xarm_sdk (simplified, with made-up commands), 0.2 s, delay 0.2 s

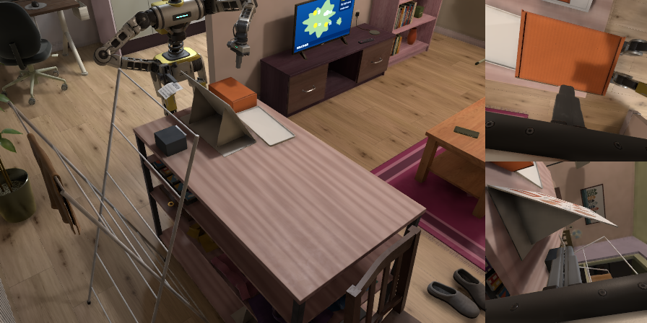R 404 -228 1007, 100 3 -4, 4 0 100, 0. L 539 91 1062, 0 -14 -99, -100 -2 0, 0. Base. Camera 2235 -1042 2058, -64 44 -63, 57 82 -1
right.set_servo_cartesian([403.5, -227.6, 1007.2, 92.1, 0.0, 91.9])
right.set_gripper_position(0)
left.set_servo_cartesian([539.3, 91.4, 1062.2, -179.9, -8.1, -88.8])
left.set_gripper_position(0)
base.move(0.0, 0.0, 0.0)

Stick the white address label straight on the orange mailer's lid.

right.set_servo_cartesian([399.1, -126.3, 1003.1, 92.0, -0.1, 92.6])
right.set_gripper_position(3)
left.set_servo_cartesian([539.3, 91.3, 1062.2, -179.9, -8.1, -88.8])
left.set_gripper_position(1)
